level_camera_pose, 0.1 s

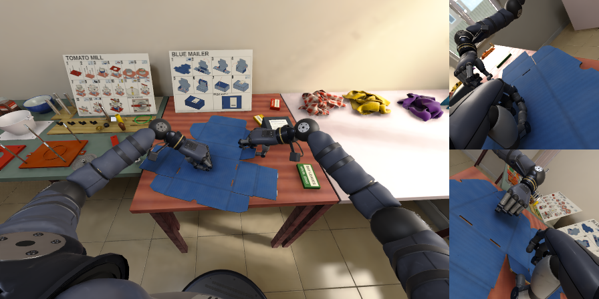R 98 485 445, -29 94 18, -92 -33 21, 27, tips 17 18 107, 16 75 108, 6 43 74, -10 40 66, -22 39 60. L -80 524 387, 24 97 -5, -94 24 25, 0, tips 17 -41 103, 20 -52 107, 6 -44 68, -10 -41 61, -21 -41 55. Base. Camera 523, 0 73 69, 100 0 0
R525621361471594518408467521027t500500500i500500500m500500500r500500500l500500500 L480631347524597495406524525000t500500500i500500500m500500500r500500500l500500500 B500500500

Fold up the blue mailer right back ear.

R522619363466592519409463520023t500504499l501500500 L480635347525597493407526525000t501502501i500502499
